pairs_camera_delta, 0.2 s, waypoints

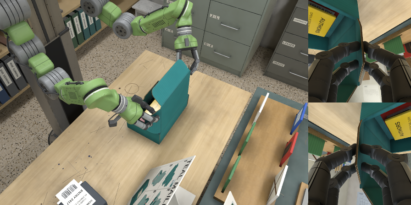R -7 59 922, 64 34 69, -37 -65 67, 0, tips 19 -7 146, 18 6 145, -18 7 146, -18 -6 146. L 143 -128 1079, 12 98 15, 99 -12 -2, 0, tips 18 8 146, 18 -5 145, -18 -7 146, -18 7 146. Base. Camera 934, 1 -64 -77

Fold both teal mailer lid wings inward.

R: position x=-3 y=-6 z=+11 rotation rx=+1.3 ry=+11.8 rz=+10.4 thumb thumb_x=+0 thumb_y=+15 thumb_z=-8 index index_x=+0 index_y=-18 index_z=-10 middle middle_x=+0 middle_y=-22 middle_z=-12 ring ring_x=+0 ring_y=+21 ring_z=-12 | L: position x=-12 y=+5 z=+1 rotation rx=-2.8 ry=-9.9 rz=-11.9 thumb thumb_x=+0 thumb_y=-15 thumb_z=-8 index index_x=+0 index_y=+19 index_z=-10 middle middle_x=+0 middle_y=+22 middle_z=-12 ring ring_x=+0 ring_y=-21 ring_z=-12
